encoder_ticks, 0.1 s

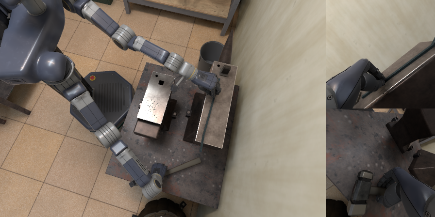R joints 57 61 -11 18 30 -89 -143, 421 -613 541, 13 -28 -95, 12 96 -27, 22, tips 7 24 124, 20 58 123, 4 65 125, -12 71 122, -27 69 109. L joints -39 79 -6 19 -18 -31 25, 702 -284 849, 48 -26 -84, -73 40 -55, 0, tips 14 -42 124, 21 -50 126, 4 -52 125, -12 -46 121, -28 -49 109. Torso joints 354. Camera 446 -605 1646, 3 32 -95, 100 -8 0
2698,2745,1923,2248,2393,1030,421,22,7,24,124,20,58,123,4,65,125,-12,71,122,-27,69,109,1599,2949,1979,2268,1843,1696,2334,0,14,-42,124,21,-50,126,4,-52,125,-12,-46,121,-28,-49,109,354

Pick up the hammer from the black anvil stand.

2711,2713,1930,2295,2384,1019,516,7,25,59,111,21,52,122,4,59,123,-12,65,121,-30,64,108,1599,2950,1979,2264,1843,1698,2335,0,15,-50,122,20,-47,124,4,-50,125,-13,-46,121,-28,-49,109,353
